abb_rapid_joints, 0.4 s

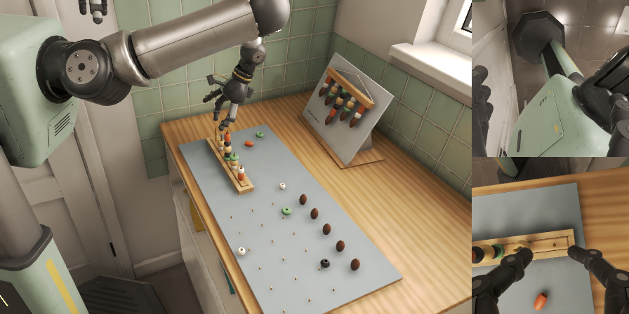R joints -39 116 19 103 -63 41 88, 401 -402 115, -23 39 -89, 85 52 1, 38, tips 0 -29 145, 23 102 129, 0 27 146, -23 102 129. L joints 161 -12 -95 82 -66 84 -127, 227 -169 480, -22 3 -98, -82 -55 17, 126, tips 0 76 145, 23 -74 147, 0 -74 147, -23 -74 147. Torso joints 755. Camera -516 -631 728, 77 15 -63, 20 -98 1
T_ROB_R: MoveAbsJ [-39.2,116.2,18.8,103.2,-63.3,41.0,88.0], vmax, fine, tool0;
T_ROB_R: g_MoveTo 37.9;
T_ROB_R: Set_thumb [0.0,-28.8,145.1];
T_ROB_R: Set_index [23.0,102.5,128.9];
T_ROB_R: Set_middle [0.0,26.9,146.4];
T_ROB_R: Set_ring [-23.0,102.2,129.0];
T_ROB_L: MoveAbsJ [161.5,-11.5,-94.6,82.0,-65.5,84.2,-126.6], vmax, fine, tool0;
T_ROB_L: g_MoveTo 126.1;
T_ROB_L: Set_thumb [0.0,75.7,144.9];
T_ROB_L: Set_index [23.0,-74.1,146.5];
T_ROB_L: Set_middle [0.0,-74.1,146.5];
T_ROB_L: Set_ring [-23.0,-74.1,146.5];
Set_torso [755.2];

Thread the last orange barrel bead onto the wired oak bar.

T_ROB_R: MoveAbsJ [-31.9,110.5,16.5,112.0,-64.6,20.6,100.6], vmax, fine, tool0;
T_ROB_R: g_MoveTo 38.7;
T_ROB_R: Set_thumb [0.0,-29.3,145.1];
T_ROB_R: Set_index [23.0,102.8,128.7];
T_ROB_R: Set_middle [0.0,27.2,146.4];
T_ROB_R: Set_ring [-23.0,102.3,128.9];
